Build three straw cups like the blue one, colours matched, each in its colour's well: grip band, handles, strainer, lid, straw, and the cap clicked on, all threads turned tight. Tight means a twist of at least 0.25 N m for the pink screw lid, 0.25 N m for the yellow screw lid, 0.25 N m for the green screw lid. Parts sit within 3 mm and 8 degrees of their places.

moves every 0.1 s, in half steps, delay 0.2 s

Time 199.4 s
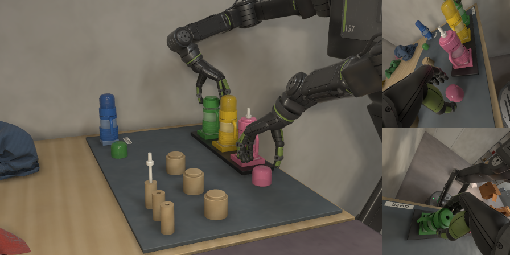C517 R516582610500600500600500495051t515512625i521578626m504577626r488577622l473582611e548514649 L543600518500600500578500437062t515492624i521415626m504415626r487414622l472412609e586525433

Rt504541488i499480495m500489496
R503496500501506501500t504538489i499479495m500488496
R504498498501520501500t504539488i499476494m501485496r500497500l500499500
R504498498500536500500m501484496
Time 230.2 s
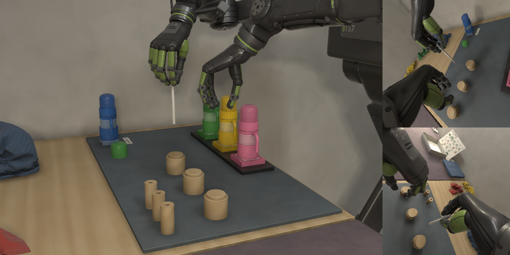C517 R491548526499600500451499413007t515537624i521557625m504560626r487554621l472555609e527512622 L512559495500600500597500475017t515473624i521442626m504439625r487440622l472433609e585499429

R533494602 L458498406500474500500t500495500m500506500r500506500l500506500
R531494603 L459500407499476501500t500495500m500506500l500506500
R533496604 L461502406499476501500t500495500l500506500
R533496602 L459502405501478501500t500495500m500503500l500506500
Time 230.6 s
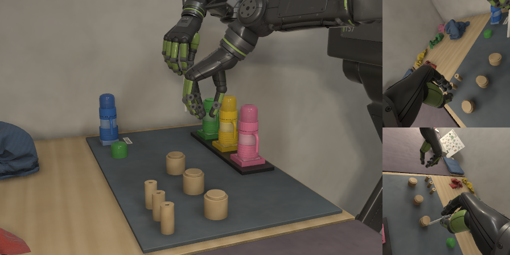C517 R497547549499600500452499413007t515537624i521557625m504560626r487554621l472555609e540509642 L503559474501600500600499493005t515467624i521449626m504446626r487448622l472441610e588500426

R534498600 L459504405501480501500t500495500
R533498602 L459508407499480501500t500495500
R533498602t500508497i499496498m500495497 L461510412499482501500t500495500
R533502602t500506498i499497499 L469512427499486501500t500496499i499502499m500501499
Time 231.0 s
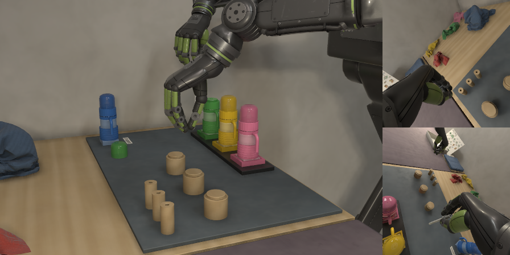C517 R503546568500600500452500413007t515537624i521557625m504560626r487554621l472555609e554505655 L494560456501600501600499508000t515462624i521450626m504449626r487449622l472447610e589501426

R533504602m500495498 L480514450500490500500t501494498i499504499m500502499
R531506600t500507498m501496499e588466528 L491512471m500501499
R531510595500500500500 L498504487t501497499i500503499
R526514579
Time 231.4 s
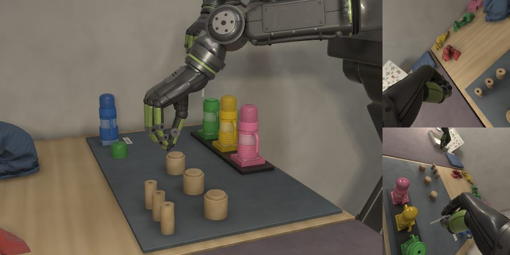C517 R510547591500600500452500412008t515536624i521557625m504560625r487554621l472555609e575496666 L487563441501600500598499519000t515459624i521449626m504450625r487449622l472447610e586504428

R519516554
R510512531 Lt500496499
R505504512
hold
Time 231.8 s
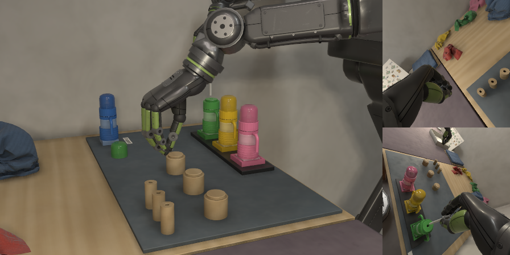C517 R516551609500600499452499413008t515536624i521557625m504560625r487554621l472555609e590490668 L487564439501600500598499519000t515459624i521449626m504450625r487449622l472447610e585504429

R503498497500500500500
hold
hold
L503498500
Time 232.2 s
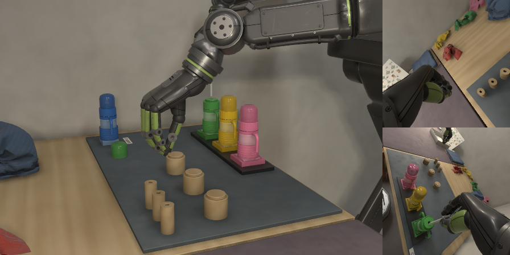C517 R516551610500600499452499412008t515536624i521557625m504560625r487554621l472555609e591490668 L486564439501600500598499519000t515459624i521449626m504450625r487449622l472447610e585504429

Lt501497499
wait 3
R504500496499500501500
R507502493497500503500
R505508494
R504516498
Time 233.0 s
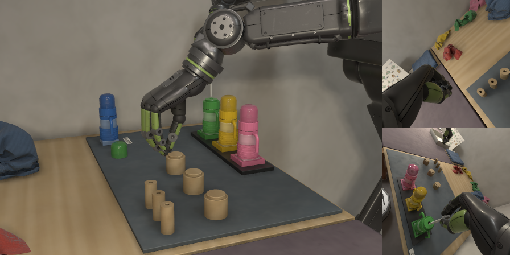C517 R516551610500600499452499412008t515536624i521557625m504560625r487554621l472555609e591490668 L486564439501600500598499519000t515459624i521449626m504450625r487449622l472447610e585504429

R503526500
R501536499
R501548499
R503558500m500495498
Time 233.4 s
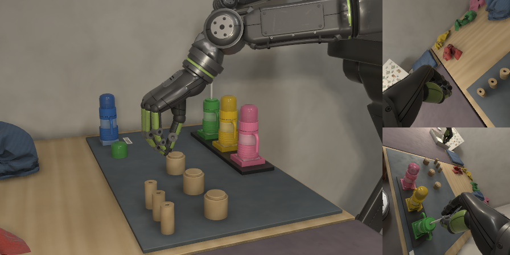C517 R516555609499600498452498412008t515536624i521557625m504560625r487554621l472555609e590490668 L487564439501600500598499519000t515459624i521449626m504450625r487449622l472447610e585504429

R503558500
R503554500
R503544500
R504536498
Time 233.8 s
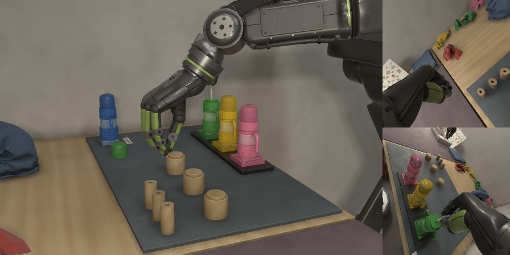C517 R516568609499600498452498412008t515536624i521557625m504560625r487554621l472555609e586492668 L486564439501600500598499519000t515459624i521449626m504450625r487449622l472447610e585504429

R503524500
R503512500
R503504500
hold
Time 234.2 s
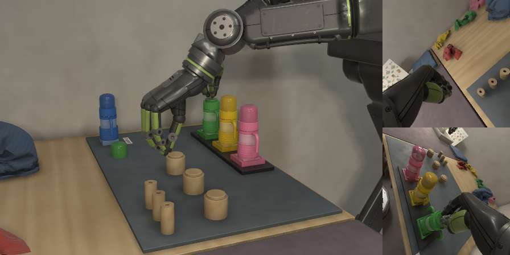C517 R516577609499600498452498412008t515536624i521557625m504560625r487554621l472555609e583493667 L486564439501600500598499519000t515459624i521449626m504450625r487449622l472447610e585504429

hold
hold
Rt500503499i500498499m500497499
R503494497t500501500i500499500m500499500
R503492497t500498500i500502500m500502500r500502500l500502500
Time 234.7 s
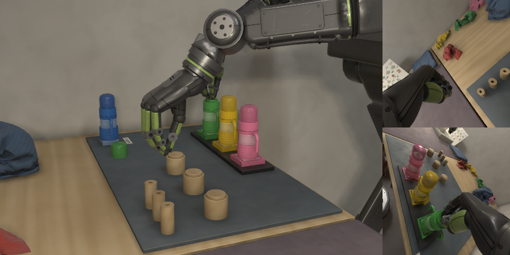C517 R516577609499600498452498412008t515536624i521557625m504560625r487554621l472555609e583493667 L486564439501600500598499519000t515459624i521449626m504450625r487449622l472447610e585504429

R503490500t500496500i500505500m500505500r500505500l500505500
R503474500t500489500i500512500m500510500r500512500l500511500
R501454499t500478500i500522500m500521500r500523500l500524500
R490450491500504500500t500477500i500523500m500517500r500526500l499524501
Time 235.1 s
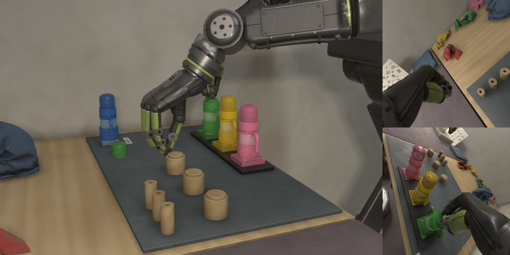C517 R516576609499600498452498412015t515532624i521561625m504564626r487558621l472559609e584493668 L486564439501600500598499519000t515459624i521449626m504450625r487449622l472447610e585504429

R473458482500508500500t500485500i500515500m500514500l501517500
R447480466500512500500
R425502455501518499500l501504499
R413518447501522499500
